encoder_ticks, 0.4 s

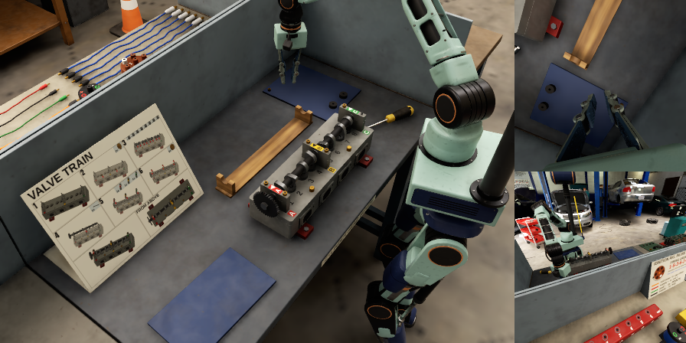R joints 47 51 33 78 -29 60 54, 551 -270 120, -1 2 -100, 89 45 0, 21. Torso joints 435. Base. Camera 159 1109 1140, 24 -65 -72, -94 -34 0
2588,2630,2423,2939,1723,2731,2660,21,435,0,0,2048

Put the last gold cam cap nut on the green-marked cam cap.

2549,2797,2478,2677,1633,2836,2296,22,435,0,0,2048
